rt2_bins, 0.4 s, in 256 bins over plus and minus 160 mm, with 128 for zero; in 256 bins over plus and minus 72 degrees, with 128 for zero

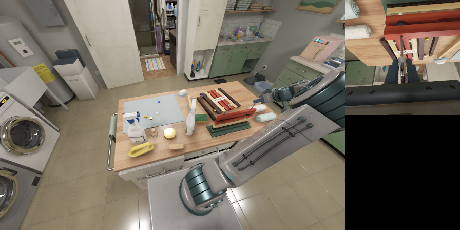R 400 -514 250, 60 -1 -80, -2 100 -2, 16. Base. Head -14 48. Camera 0 130 725, 65 -16 -74, -24 -97 0

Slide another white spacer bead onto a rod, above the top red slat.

0 128 128 89 130 128 128 235 128 128 128 128 128
